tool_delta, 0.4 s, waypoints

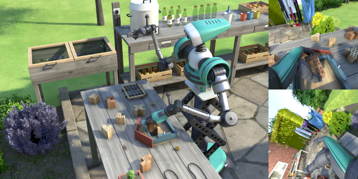R -15 766 2064, -10 -10 -99, -98 15 9, 96, tips 15 -12 123, 24 105 124, 6 106 125, -10 40 66, -21 39 59. L 86 1151 1500, -19 86 47, 94 2 33, 84, tips 15 4 124, 24 -95 125, 6 -96 125, -10 -43 56, -22 -42 51. Base. Camera 1263, -2 52 86, 100 4 0

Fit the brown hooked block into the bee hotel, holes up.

R500500500t500500500i499500500m500500500r500500500l500500500 L490501515500500500485t500485501i499509501m499507500r500500500l500500500 B500500500
